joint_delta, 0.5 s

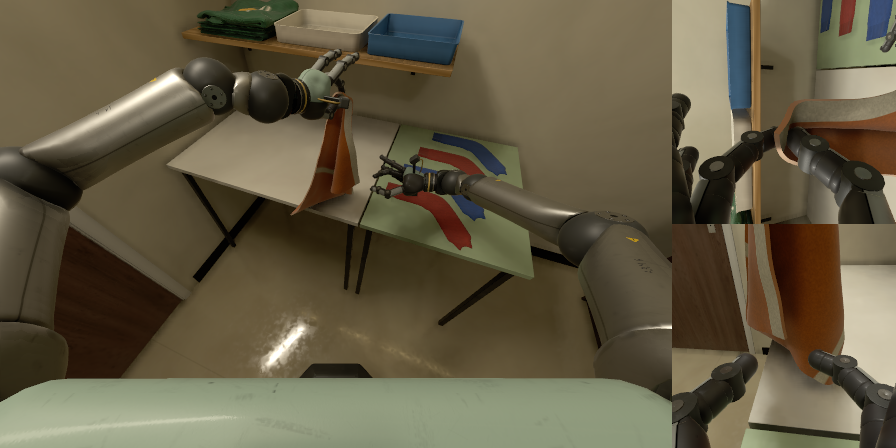R joints 66 39 -92 57 -6 55 149, 707 -135 910, 24 95 -21, 97 -24 4, 39, tips 0 -30 144, 23 99 132, 0 27 146, -23 101 131. L joints 85 37 -73 105 -35 -31 102, 714 -9 1183, 78 -54 -32, -27 16 -95, 0, tips 0 10 146, 23 -78 145, 0 -6 148, -23 -78 145. Torso joints 722. Base. Head 0 53. Camera 131 -1 1440, 60 0 -80, 0 -100 0

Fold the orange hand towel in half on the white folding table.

R525412469386480584484504t500498500i500503497m500503501r500502499 L500500500501500500500501t500466476i500500500m500548459r500499500 B500500500 E499500
